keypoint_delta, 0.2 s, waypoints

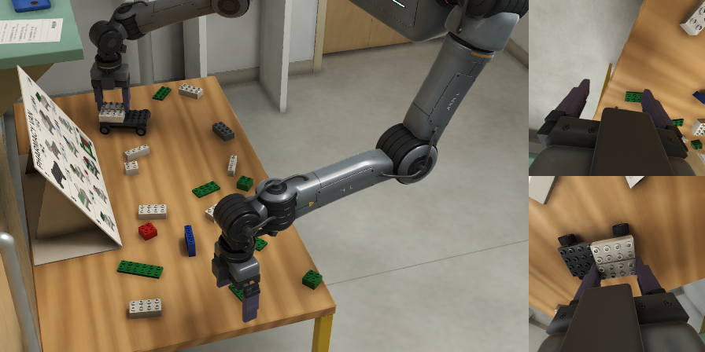R -378 1128 1733, 0 100 0, -100 0 2, 62. L -22 1100 1012, 0 100 0, -52 0 86, 94. Base. Camera 1183, 2 62 79, 100 -3 0

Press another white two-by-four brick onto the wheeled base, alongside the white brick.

R503508498487501501513501500 L500500500 B500500500
